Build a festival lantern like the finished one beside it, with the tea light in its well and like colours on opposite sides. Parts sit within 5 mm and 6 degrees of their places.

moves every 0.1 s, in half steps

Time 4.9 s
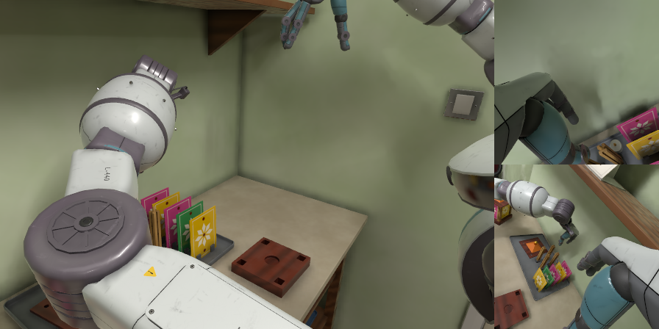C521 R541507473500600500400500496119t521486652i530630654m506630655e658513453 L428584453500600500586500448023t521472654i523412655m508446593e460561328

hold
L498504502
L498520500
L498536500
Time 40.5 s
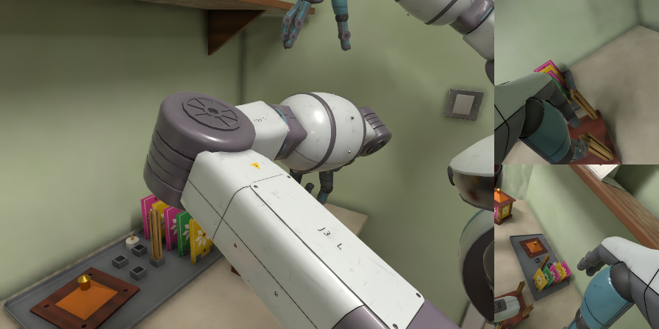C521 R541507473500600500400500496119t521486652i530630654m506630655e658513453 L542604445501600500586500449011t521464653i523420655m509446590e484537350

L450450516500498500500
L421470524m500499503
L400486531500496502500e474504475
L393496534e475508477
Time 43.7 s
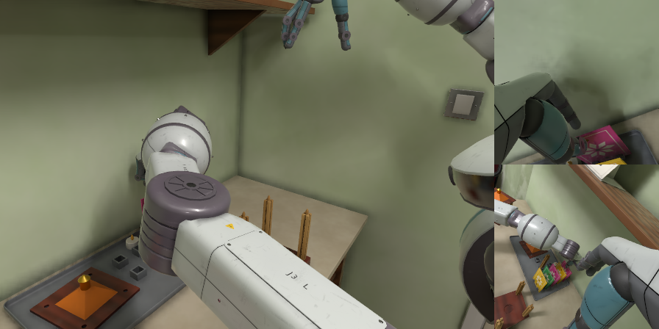C521 R542507473500600500400500496119t521486652i530630654m506630655e658513453 L434616481496600501591505460006t521460653i523423655m509445593e478565355

L500538500500498500500t500496500i501504500e494536501
L500530500t500496500i501504500
L500516500t500495500i501504500
L500506500t500495500i500504500
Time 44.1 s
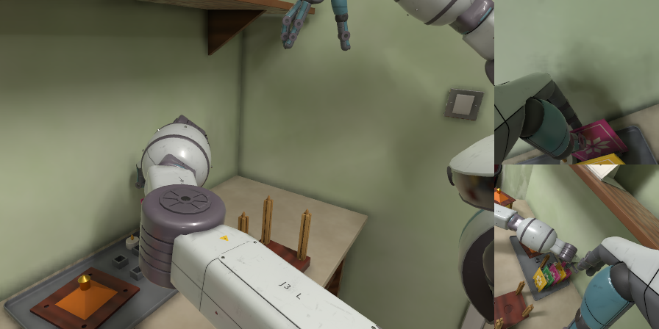C521 R541507473500600500400500496119t521486652i530630654m506630655e658513453 L434622481496600501592505461000t522454653i525428655m509445593e477571355

Lt500495500i500504500
Lt500495500i500504500
Lt499498500
Lt500496498i501504498m500500499
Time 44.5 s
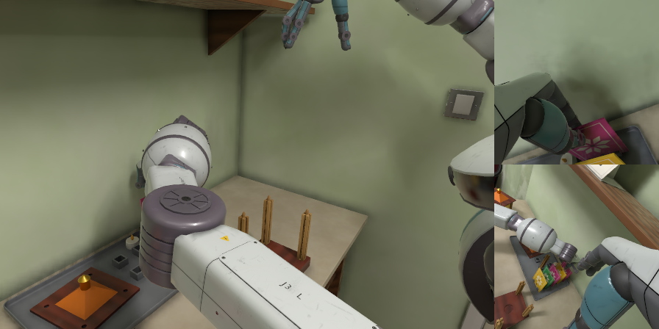C521 R542507473500600500400500496119t521486652i530630654m506630655e658513453 L434622481496600501592505461000t521451654i524431655m509445593e477571355

Lt501491496i502509496m500501496
L500490500t501487495i502512495
L500468500t501488496m500500496
L502442502m500500496
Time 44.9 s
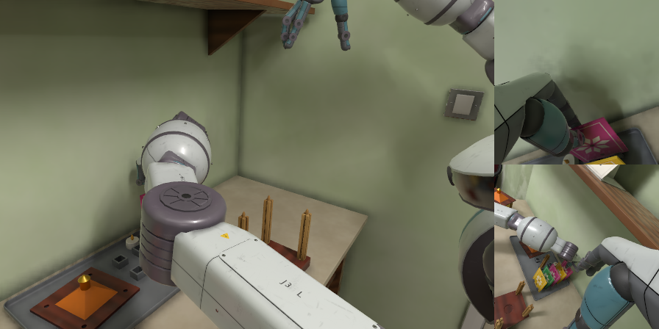C521 R541507473500600500400500496119t521486652i530630654m506630655e658513453 L434618481496600501592505461000t521450653i525432654m509446588e478570355

L505418505m500500496
L511404512m500500496
L517396521e545448531
L519400525m500500496e557448539
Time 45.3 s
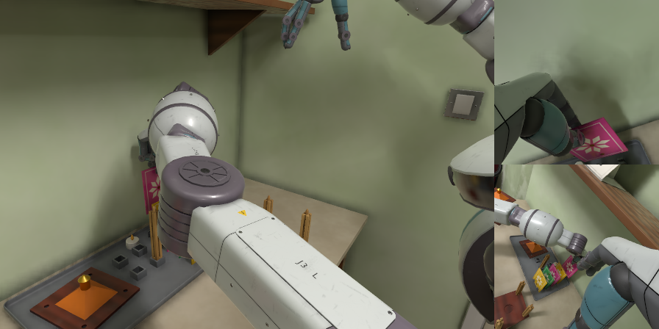C521 R541507473500600500400500496119t521486652i530630654m506630655e658513453 L436598484496600501592504460000t521450653i525432654m509446584e483561359

L517406523e562454542
L523420512t502489496m500500496e544458524
L535438493502500500500
L551450471504500499500m500499498
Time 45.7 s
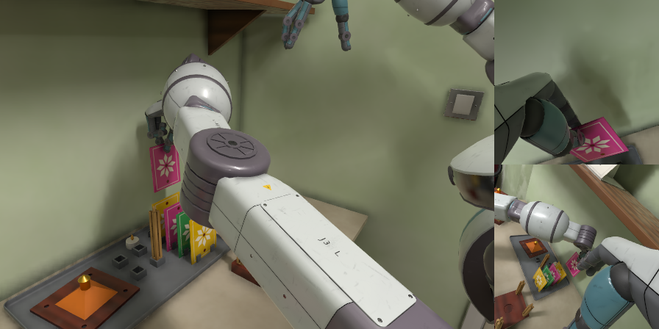C521 R542507474500600500400500496119t521486652i530630654m506630655e658513453 L442583486496600502592505461000t522450653i525432654m509446579e491552363

L564464452505502497500
L575472440507502496500
L582474434507502494500e434476420
L586476433507502494500e448472427
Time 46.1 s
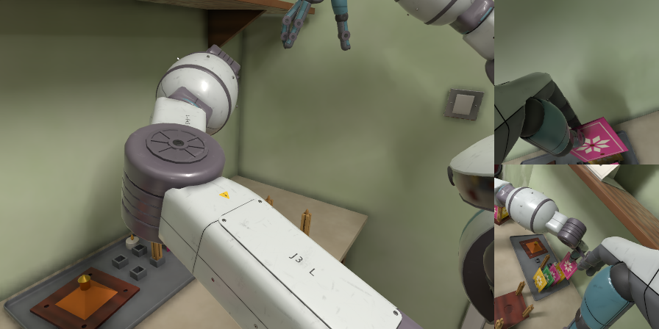C521 R541507473500600500400500496119t521486652i530630654m506630655e658513453 L458576473497600508591506460000t522450653i525432654m509445579e477547346

L587476435507502493500
L587478435507500493500
L589484439505500493500e474486452
L592492442505502495500e480488463
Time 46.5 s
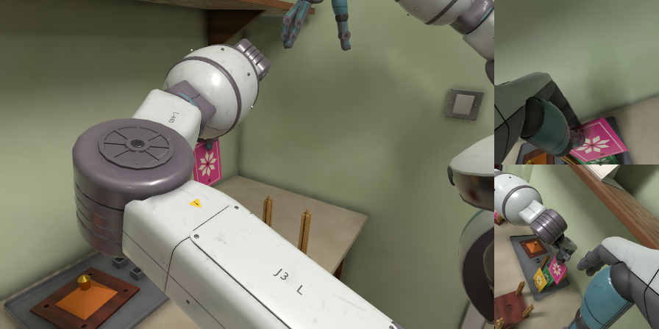C521 R541507473500600500400500496119t521486652i530630654m506630655e658513453 L477572461500599513591505460000t522450653i525432654m509445579e469543334

L597498447505502495500e483494469
L598504449505502495500e487498476
L594504452505502493500e490498482
L587506456505502493500e493498487
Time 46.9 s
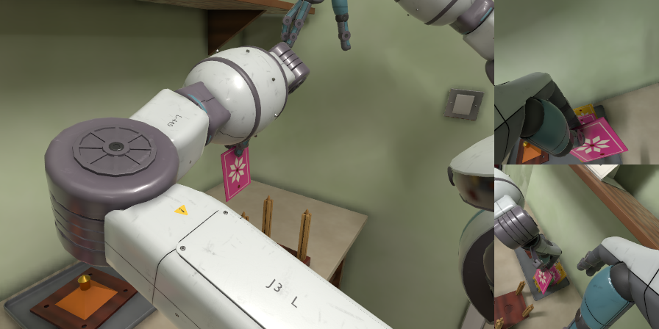C521 R542507473500600500400500496119t521486652i530630654m506630655e658513453 L496572451503598519591505459000t522450653i525432654m509445579e466541329

L572508463505500495500e496498493
L554512473
L530518486
L513522495
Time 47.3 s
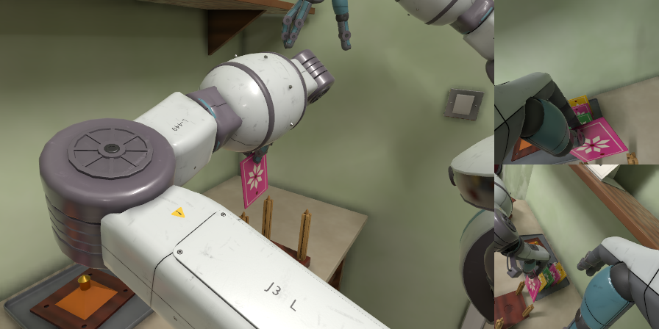C521 R542507473500600500400500496119t521486652i530630654m506630655e658513453 L506575446504598521591505459000t522450653i525432654m509445579e466541328

hold
L500504500500502498500
hold
hold
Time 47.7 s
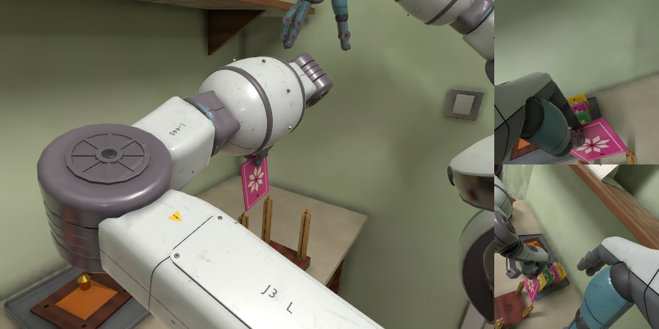C521 R541507473500600500400500496119t521486652i530630654m506630655e658513453 L506576446505598520591504458000t522450653i525432654m509445579e465543328

L500502500
L500506500
L502510500502498502500
L502512502
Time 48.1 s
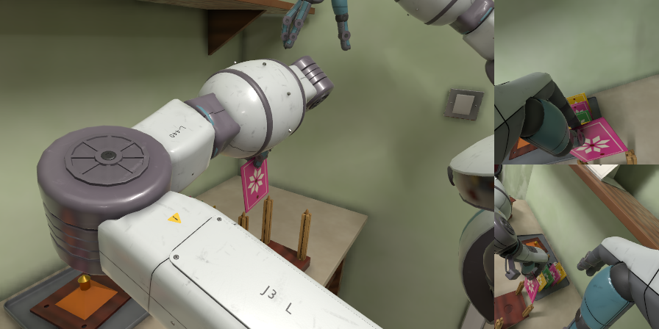C521 R541507473500600500400500496119t521486652i530630654m506630655e658513453 L506578446504598521591505459000t522450653i525432654m509445579e465543328

L504512501502500502500
L504512499500500502500
L499508496
L497506496498500502500
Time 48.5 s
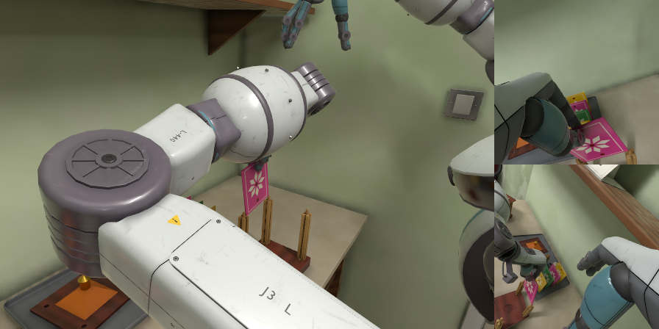C521 R542507473500600500400500496119t521486652i530630654m506630655e658513453 L506580446503598522591506459000t522450653i525432654m509445579e465544328

L502504498497500505500
L510504500495500505500
L511502502491500506500
L507504503489500506500e520478518
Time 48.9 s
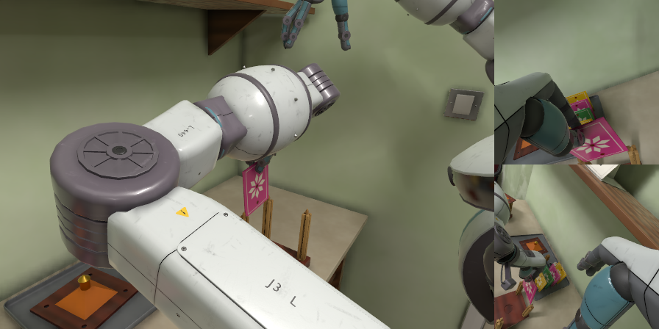C521 R542507473500600500400500496119t521486652i530630654m506630655e658513453 L508580445499599517591508459000t522450653i525432654m509445579e467543330

L505504505489500508500
L506504507489500508500
L506504509491500508500
L509504512491500506500
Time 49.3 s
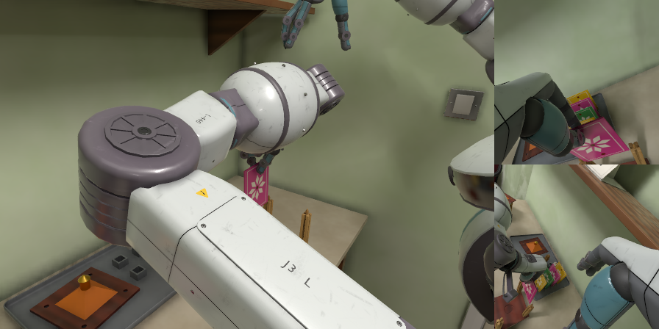C521 R541507473500600500400500496119t521486652i530630654m506630655e658513453 L509582447494599510590510458000t522450653i525432654m509445579e471539334

L508504511491500506500
L508504511
L508504511496500503500
L506502509
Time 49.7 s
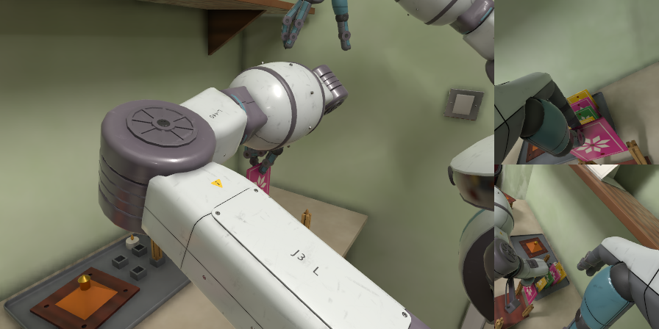C521 R542507473500600500400500496119t521486652i530630654m506630655e658513453 L510582449491599506590510458000t522450653i525432654m509445579e474538338

L504502509498500502500
L500504508
L497506507
L498508502
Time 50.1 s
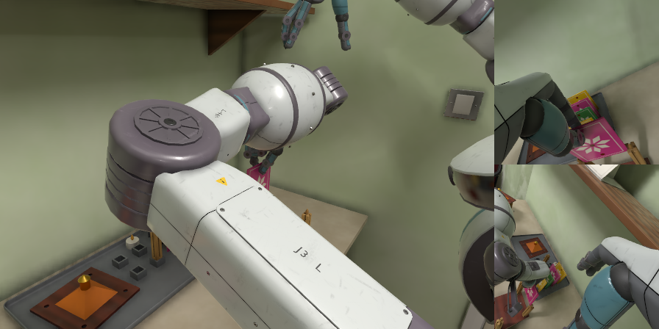C521 R542507473500600500400500496119t521486652i530630654m506630655e658513453 L510583450491599505590511458000t522450653i525432654m509445579e475538340

L502510500
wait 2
L500500500
hold
L500502500
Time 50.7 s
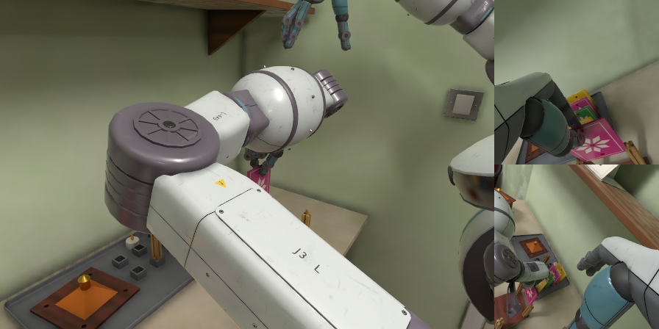C521 R542507473500600500400500496119t521486652i530630654m506630655e658513453 L510584450491599505590511458000t522450653i525432654m509445579e475539340

L500514500t503489497i502510497
L500532500
L500554500e493522504
L500570500e491528504
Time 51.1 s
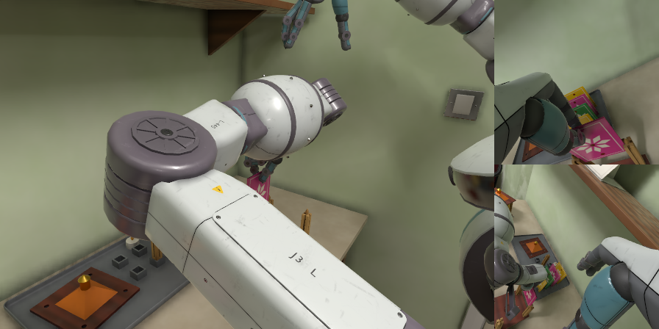C521 R542507473500600500400500496119t521486652i530630654m506630655e658513453 L511591450491599505590511457000t522449653i525431655m509445579e474542341

L500578498e489538506
L500580498e489540506
L500574498e491534504
L500564500
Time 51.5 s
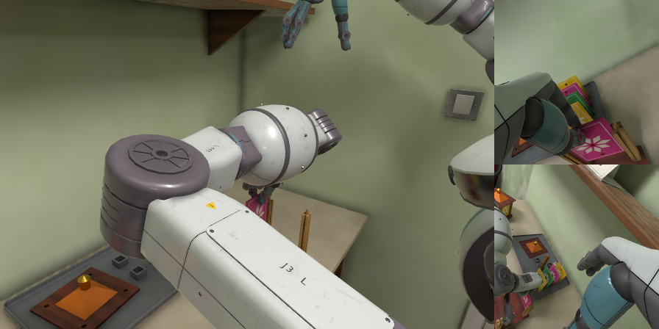C521 R541507473500600500400500496119t521486652i530630654m506630655e658513453 L510607450491599505590511458000t522449653i525431655m509445579e472550342

L502550500
L500536500
L500522500
L500514500
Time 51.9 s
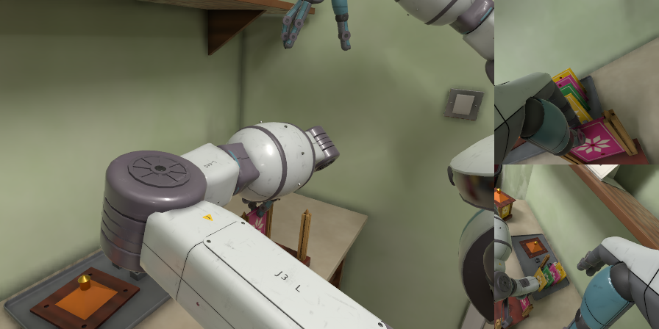C521 R541507473500600500400500496119t521486652i530630654m506630655e658513453 L510615450491599505590511458000t522449653i525431655m509445579e471554343

L500508500
L500504500
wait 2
Lt502493498i501507498
Lt500498499i500502499
Lt500501500i500499500
hold
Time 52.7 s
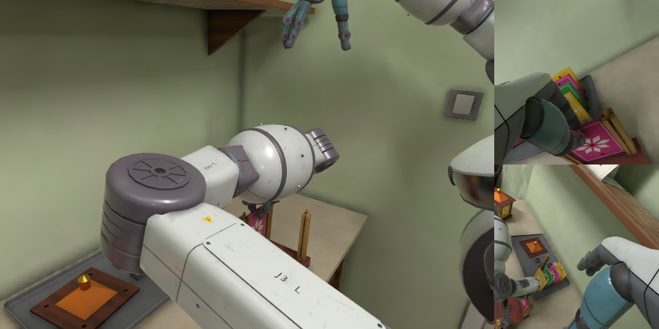C521 R542507473500600500400500496119t521486652i530630654m506630655e658513453 L511616450491599505590511458000t522451653i525430655m509445579e471555343

Lt500501500i500499500
Lt500501500i500499500
Lt500504500i499497500
Lt500509500i499492500m500501505
Lt500512500i498490500m500503506
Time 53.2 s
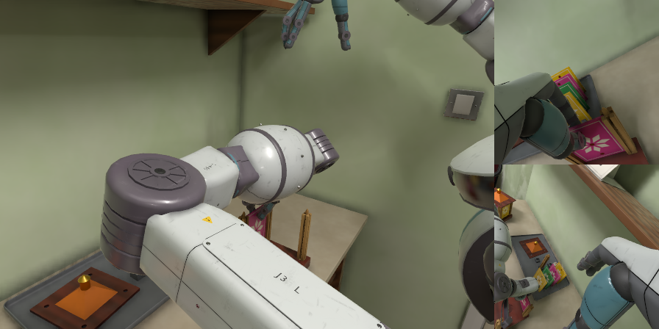C521 R542507473500600500400500496119t521486652i530630654m506630655e658513453 L511616450491599505590511458000t522455653i524426655m509445580e471555343

Lt500513500i498488500m500501509
Lt500512500i498489500
Lt500512500i499489500m500499505
Lt500511500i499489500
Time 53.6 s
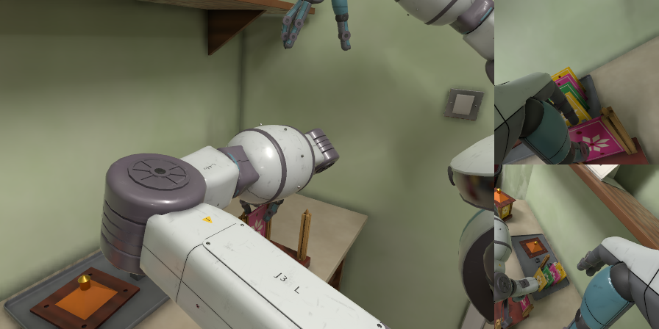C521 R542507473500600500400500496119t521486652i530630654m506630655e658513453 L511616450491599505590511458022t522471653i522411655m509446589e471555343

Lt500511500i499490500m500500503
Lm500499503
Li500498500
hold
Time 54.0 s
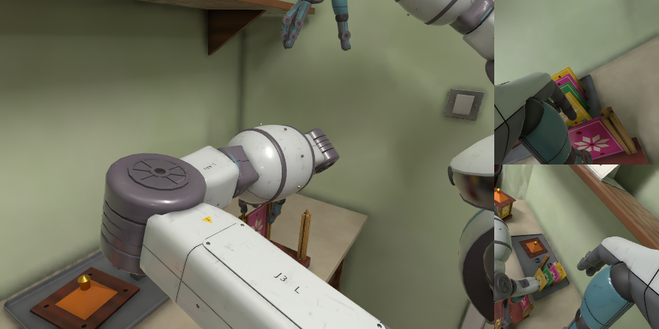C521 R542507473500600500400500496119t521486652i530630654m506630655e658513453 L511616450491599505590511458037t522481653i521402655m509445593e471555343

hold
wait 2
L500492500
L500470500e503478495
L500448500e505468493
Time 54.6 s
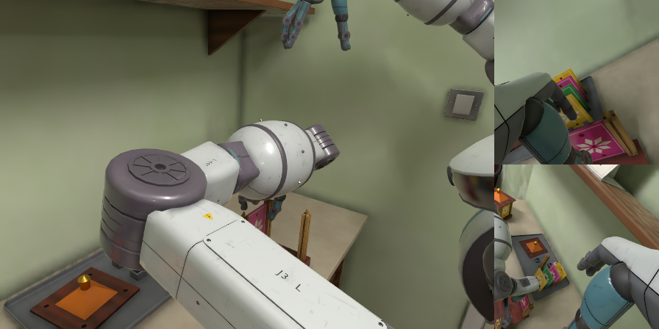C521 R541507473500600500400500496119t521486652i530630654m506630655e658513453 L510612450491599505590511457038t522481653i522402655m509445593e471554343

L498432498e504466491
L488432500500502500500e501468487
L466446505498508500500e491478477
L448466507498516498500e479492466
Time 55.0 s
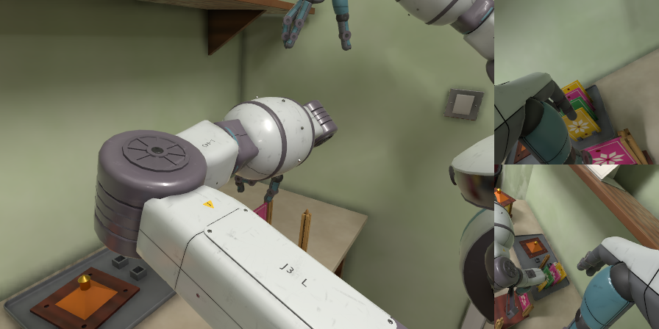C521 R542507473500600500400500496119t521486652i530630654m506630655e658513453 L506600450491599505588510454038t522481653i522402655m509445593e471547340

L438484509498526498500e466504452
L434492507498534498500e460514447
L426498509498538498500e458524445
L418500509500540498500e457528439
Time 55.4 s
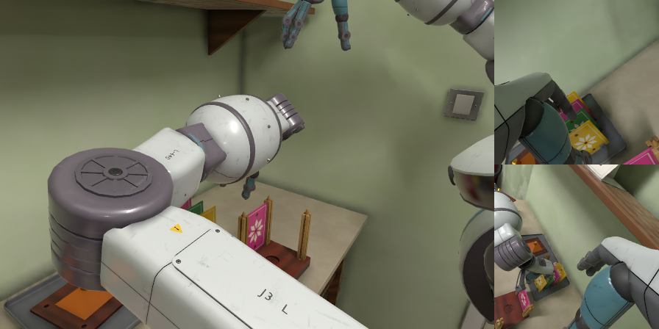C521 R542507473500600500400500496119t521486652i530630654m506630655e658513453 L492598452493600504575508434038t522481653i522402655m509445593e464549330

L411498512500540500500e462526443
L410502510498538498500e468530454
L411502512498538498500e471536457
L410502510500538498500e474538463
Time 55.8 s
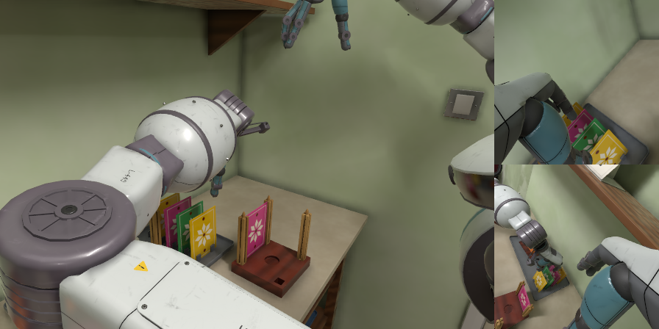C521 R542507473500600500400500496119t521486652i530630654m506630655e658513453 L474598455495600504553506416038t522481653i522402655m509445593e458555320

L409502513500538498500e480536473
L409500513498538498500e487534484
L411504512498540498500e491538496
L413502512498540498500e496536501
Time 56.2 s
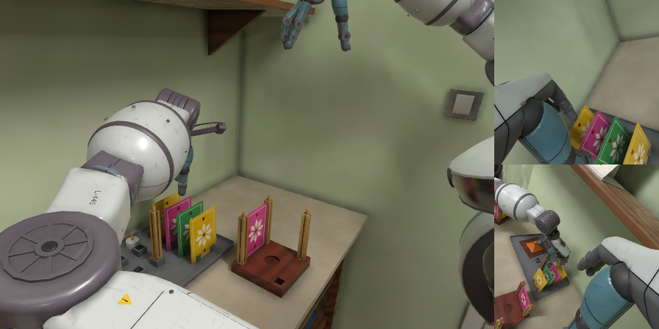C521 R541507473500600500400500496119t521486652i530630654m506630655e658513453 L455598457498600503527503404038t522481653i522402655m509445593e455563317

L411498512500538500500e501532516
L412502510498538500500e508530531
L413504512496538501500e518526547
L415502513498538500500e526516558
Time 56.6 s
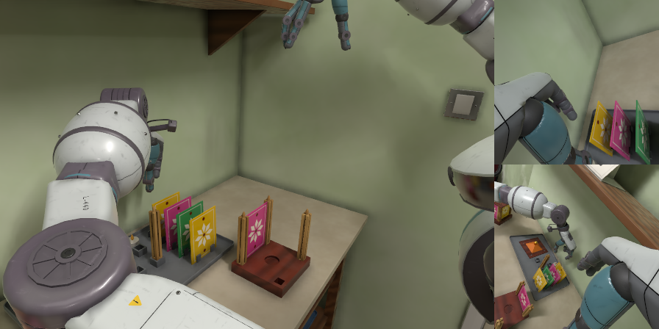C521 R541507473500600500400500496119t521486652i530630654m506630655e658513453 L437598460499600501500501400038t522481653i522402655m509445593e457568324

L423508512498538500500e535510572
L433512510498536500500e546500582
L442524508496528501500
L450540506496520503500
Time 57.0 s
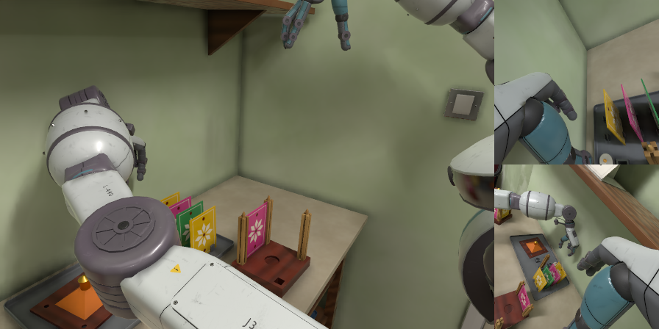C521 R541507473500600500400500496119t521486652i530630654m506630655e658513453 L423602461501600500477501403038t522481653i522402655m509445593e466569340

L468568505498510502500
L484592501
L491608498
L496604499
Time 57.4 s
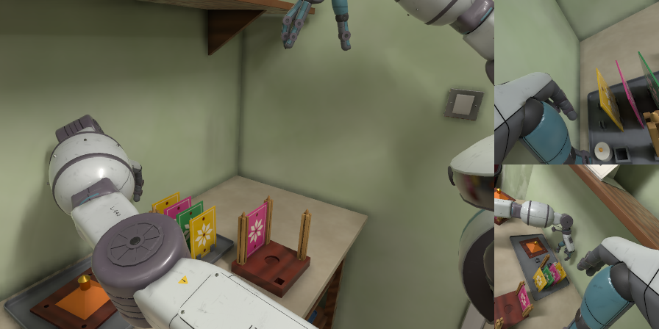C521 R541507473500600500400500496119t521486652i530630654m506630655e658513453 L420621462501600500474500403038t522481653i522402655m509445593e468578344

L498594500e489548488
L500576502e494536493
L500554502
L502534500
